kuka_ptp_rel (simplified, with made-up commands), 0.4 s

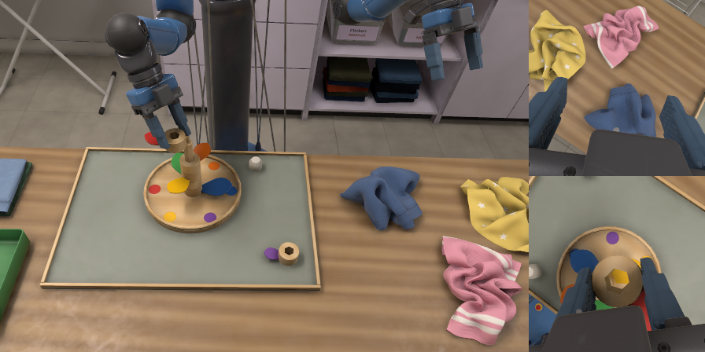R joints 34 0 124 25 -104 -45, 448 -354 258, 46 18 -87, 36 -93 0, 46. L joints 1 19 122 0 -98 0, 613 220 395, 68 0 -73, 0 -100 0, 94. Torso joints 845. Base. Camera 1117 -499 927, -56 31 -76, 43 90 6

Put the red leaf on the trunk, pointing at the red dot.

R: PTP_REL {A1 -0.77, A2 -3.70, A3 3.44, A4 2.62, A5 -2.74, A6 -6.09}
R: GRIP(36.8)
